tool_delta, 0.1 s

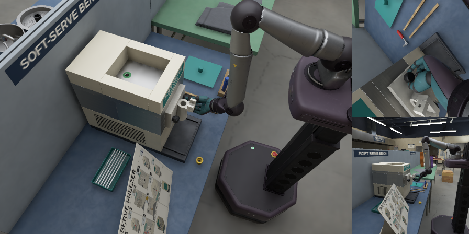R 92 934 723, -93 2 36, 14 94 32, 11, tips 3 29 123, 18 64 125, 6 45 70, -10 42 62, -21 41 56. Base. Camera 1188, 3 83 55, 100 -4 0

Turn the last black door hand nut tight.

R498499499500499501489t514507499i498494498m500500499r500500500l500500500 B500500500
